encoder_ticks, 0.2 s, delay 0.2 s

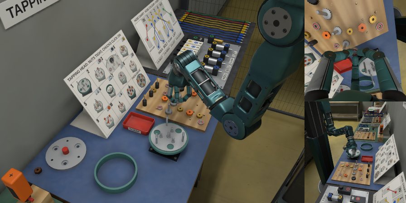R joints 13 0 113 -19 -78 -153, 414 -117 110, 0 -1 -100, -74 68 -1, 11, tips 0 -14 151, 12 7 151, -11 7 151. Torso joints 839. Base. Camera -31 573 846, 47 -56 -68, -77 -64 -1
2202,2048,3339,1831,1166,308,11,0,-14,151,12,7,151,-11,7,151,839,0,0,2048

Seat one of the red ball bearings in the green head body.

2011,2030,3451,1784,1041,359,0,0,-6,146,-1,0,143,1,0,143,839,0,0,2048
